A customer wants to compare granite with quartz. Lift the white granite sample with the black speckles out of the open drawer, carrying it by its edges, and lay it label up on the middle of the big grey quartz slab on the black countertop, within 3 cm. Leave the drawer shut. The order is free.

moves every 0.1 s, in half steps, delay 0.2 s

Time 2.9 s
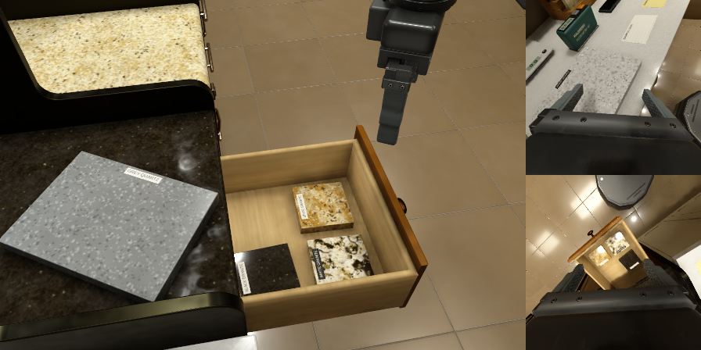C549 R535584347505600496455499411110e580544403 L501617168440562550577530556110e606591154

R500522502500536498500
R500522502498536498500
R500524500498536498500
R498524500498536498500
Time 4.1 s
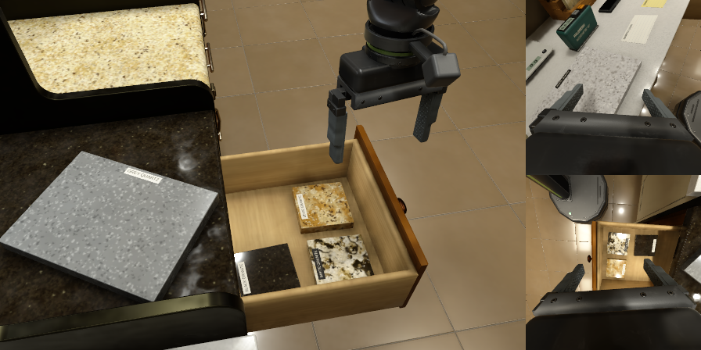C549 R533601348503599488403499475110e587558400 L502617168440562550577530556110e606591154

R498524500498536500500
R498524502498536500500
R498522502496536499500
R498516500498526500500
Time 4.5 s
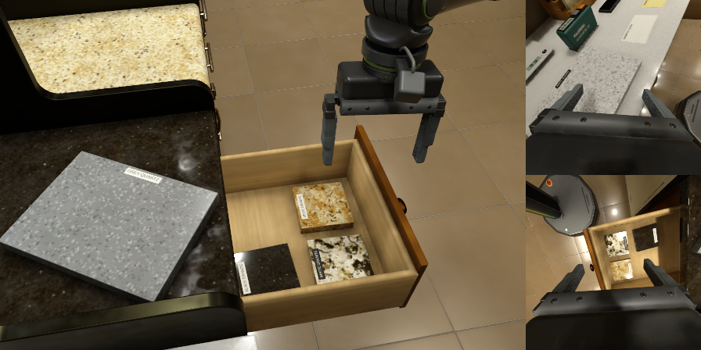C549 R532606348499599485400499503110e591562398 L502617168440562550577530556110e606591154

hold
R502500500500502502500
hold
hold
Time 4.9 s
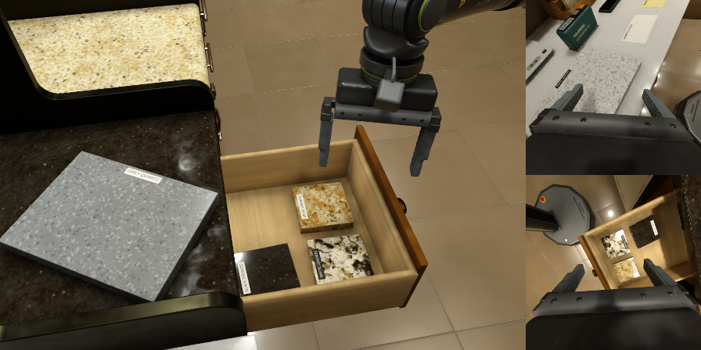C549 R531609348497599484401499515110e592564398 L502617168440562550577530556110e606591154

hold
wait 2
R504496499
hold
hold
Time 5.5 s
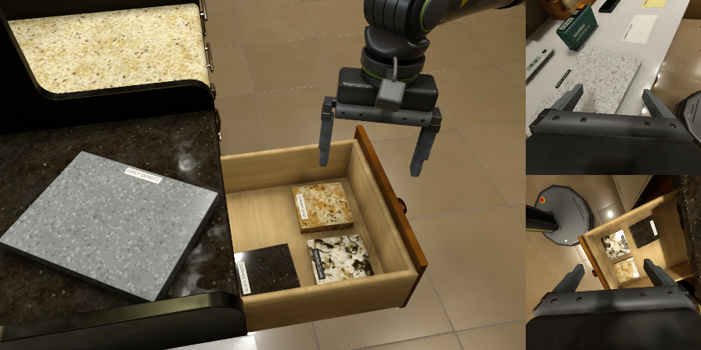C549 R531608348497599484401499515110e593563398 L502617168440562550577530556110e606591154

R502500500500502500500
R500508502498516500500
R498518502498530500500
R498524502498536500500
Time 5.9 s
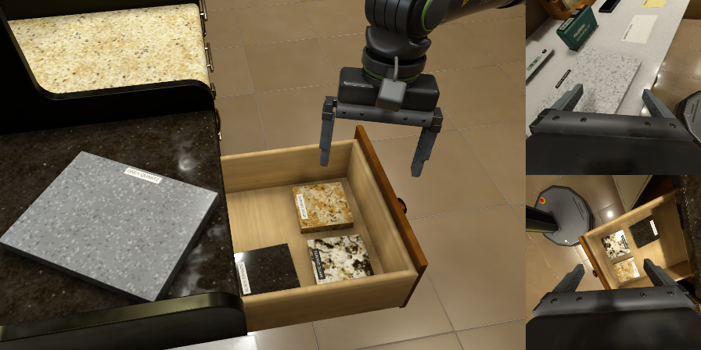C549 R531609348496599484402500520110e593563398 L502617168440562550577530556110e606591154

R498524500498536502500
R498524502498536502500
R496524501498536502500
R496522501497536504500
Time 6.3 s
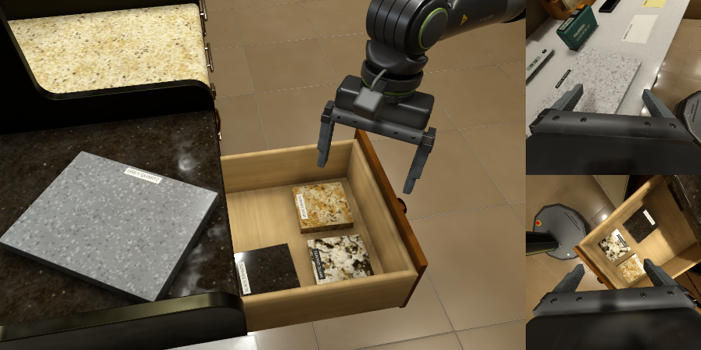C549 R530615348491598484411500547110e597568396 L502617168440562550577530556110e606591154

R498522502497536504500
R498522502497536504500
R496524501500536502500
R496524501500536502500
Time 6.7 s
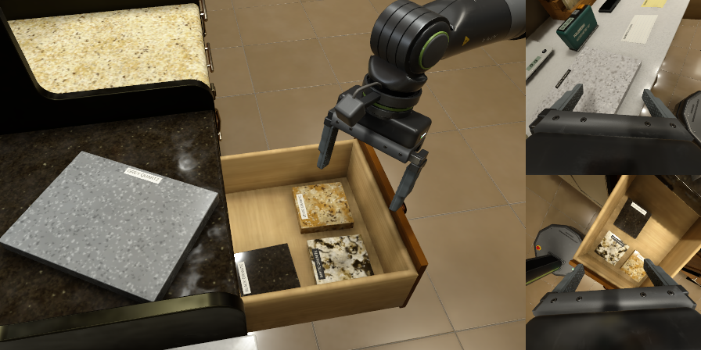C549 R529620348485598485428499569110e601573393 L502617168440562550577530556110e606591154

R498524502497536504500
R497528504497536504500
R497530504498536502500
R500534502498536502500
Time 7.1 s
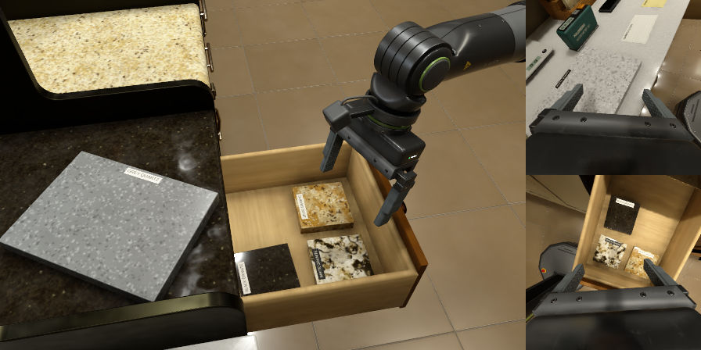C549 R527627349479597489450499587110e604580388 L502617168440562550577530556110e606591154

R500542500499536504500
R503558496500532502500
R507572495498526502500
R511582493500516502500
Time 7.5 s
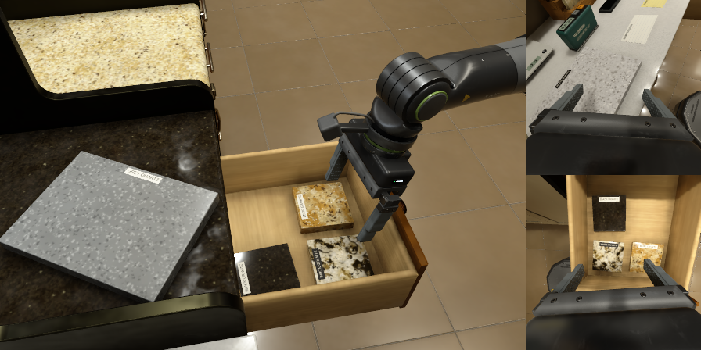C549 R527637349476597494476500597110e609589378 L502617168440562550577530556110e606591154

R513580492
R511562491
R509538495
R504520499
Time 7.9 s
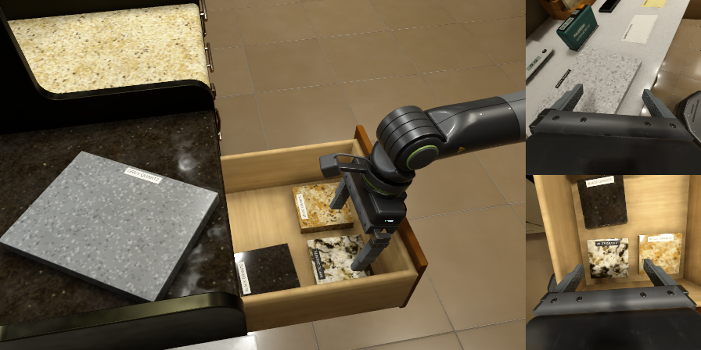C549 R529654347475597496483500598110e614597366 L502617168440562550577530556110e606591154

R502510500
R502502500
R502500500
hold
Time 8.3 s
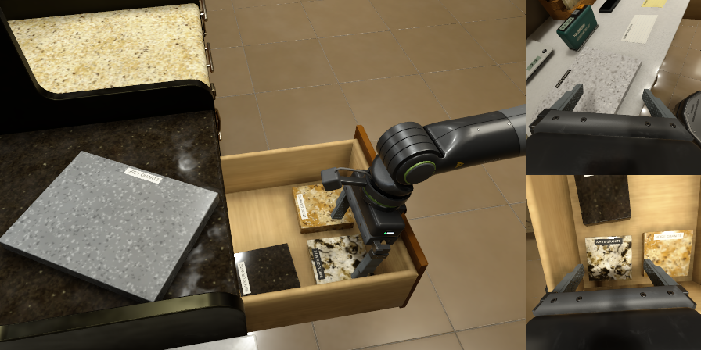C549 R530657347474597496482500598110e615598364 L502617168440562550577530556110e606591154

hold
R499512494
R496526487
R495534489
R495536493
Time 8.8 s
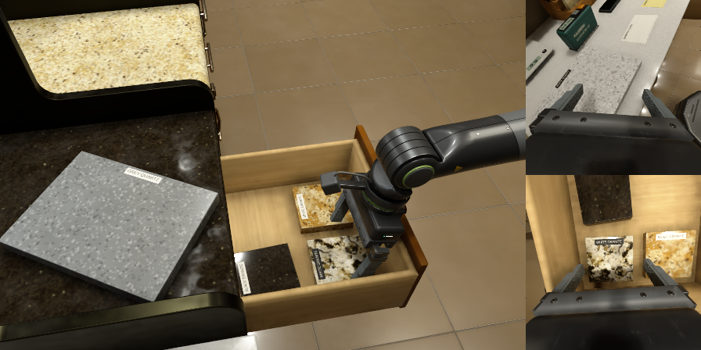C549 R529660345475597496482500598110e615599361 L502617168440562550577530556110e606591154

R496534497
R498528500
R500514500
hold
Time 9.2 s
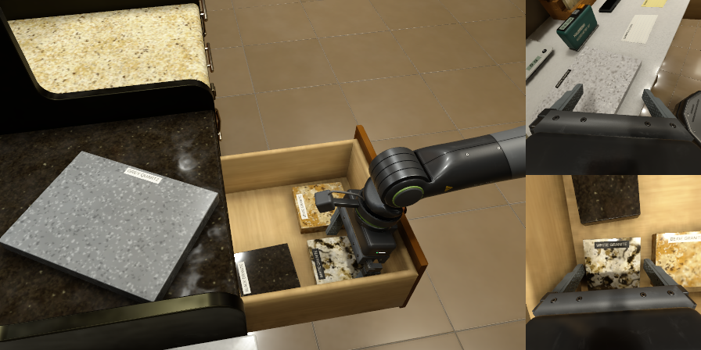C549 R528668344475597496482500598110e613602357 L502617168440562550577530556110e606591154

hold
R502500500500500500460
R502500500500500500460
R500498500500500500460
hold
R502500502500500500460
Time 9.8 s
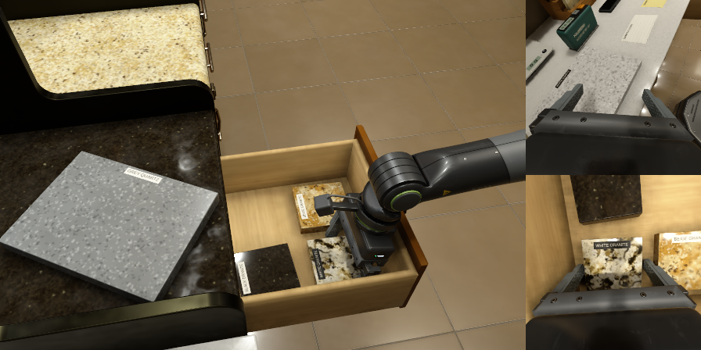C549 R528668344475597496482500598105e613602357 L502617168440562550577530556110e606591154

R502500502500500500490
R502500502500500500490
R502500502500500500490
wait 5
R500480502
R497458504
R494430503
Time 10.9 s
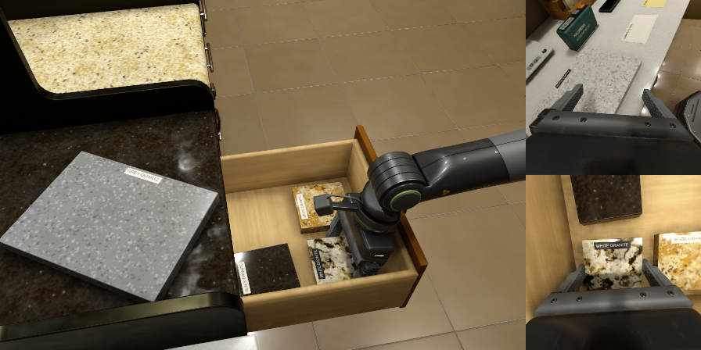C549 R528668344475597496482500598100e613601357 L502617168440562550577530556110e606591154

R493410505
R491400505
R489398505
R484398502
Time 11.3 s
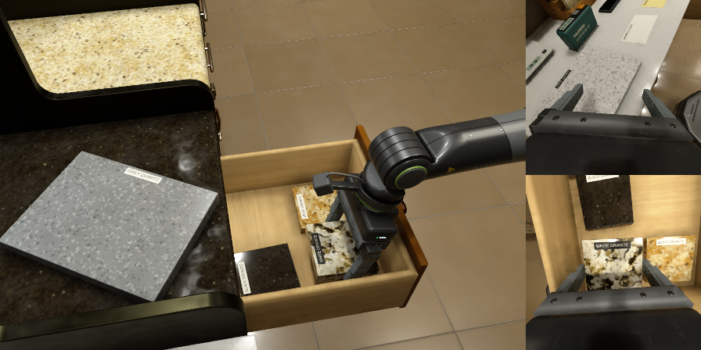C549 R526652346475597496482500598100e611597367 L502617168440562550577530556110e606591154

R476398499
R468402496
R459406492
R451412489
